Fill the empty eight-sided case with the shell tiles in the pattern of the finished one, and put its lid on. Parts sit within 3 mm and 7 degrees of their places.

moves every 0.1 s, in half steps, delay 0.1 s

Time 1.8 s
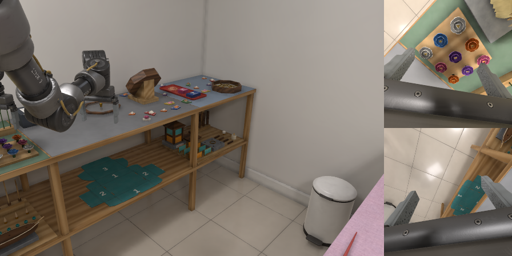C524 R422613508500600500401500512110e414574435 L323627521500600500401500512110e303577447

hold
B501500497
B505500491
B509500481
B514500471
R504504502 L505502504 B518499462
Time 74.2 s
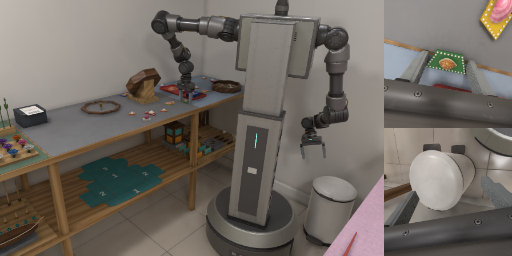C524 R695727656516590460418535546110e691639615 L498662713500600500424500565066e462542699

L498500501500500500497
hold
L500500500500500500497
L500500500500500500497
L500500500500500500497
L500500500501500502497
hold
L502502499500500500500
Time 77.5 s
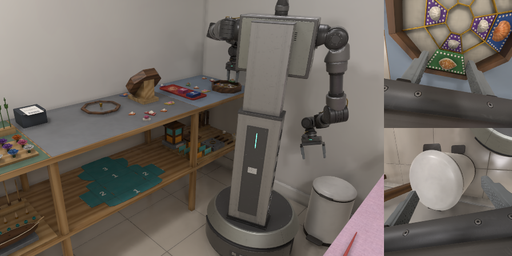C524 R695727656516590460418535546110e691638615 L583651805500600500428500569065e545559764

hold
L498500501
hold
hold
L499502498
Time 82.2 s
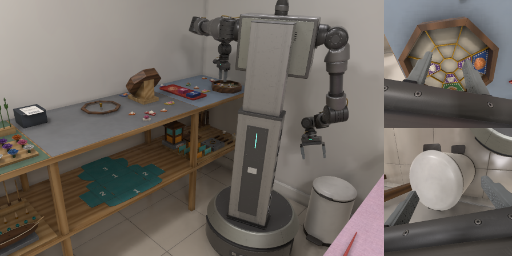C524 R695727656516590460418535546110e691638616 L562644785500600501457500590054e514551757

B500500511
L500500500500500500497 B500500525
L497500499 B500500540
R498498501 L495500498500500500497 B500500553
B500500563
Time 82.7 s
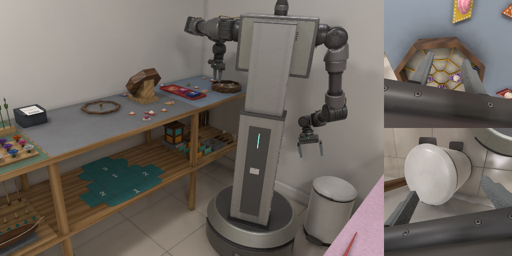C524 R691727668521590463413535535110e692638625 L541644778500600500445500584045e501551746

R498500501 L497500499500500500497 B500500570
B500500573
L499498498502498499497 B500500574
R500500500 B500500571
L500500500500500500500 B500500566
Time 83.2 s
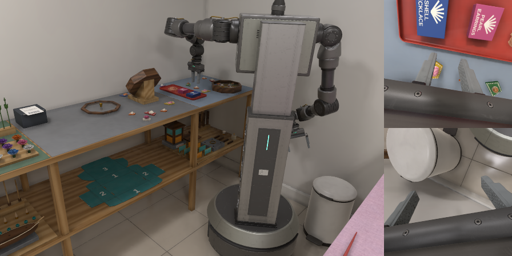C524 R678727687530590469407535513110e689638649 L506644758500600500426500567039e473550714

B500500557
B500500546
L503498501 B500500534
R502500499 L503498501 B500500519
B503500506
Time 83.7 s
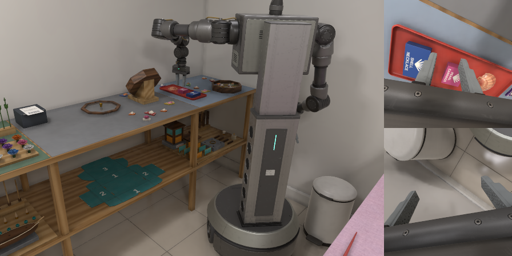C524 R668727698534590474406535498110e685638661 L487644741500600500417500555039e461551693

L504500502 B514500499
B530500499
R500502504 B544500499
B552500499
B555500499
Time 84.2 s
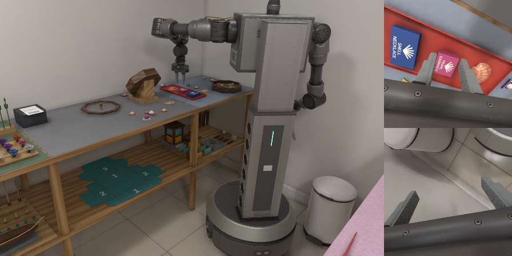C524 R666727715534590474406535499110e683638678 L486644758500600500417500555039e460551710

B551500499
B541500499
B526500499
hold
B501500493
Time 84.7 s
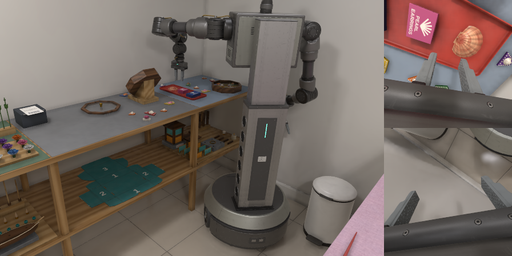C524 R665728733534590473406535499110e681638696 L485645778500600500417500556039e458551729

B499500481
L503498501 B500500466
R504502502 L504502507500502500500 B500500454
B500500444
L503498501 B500500436
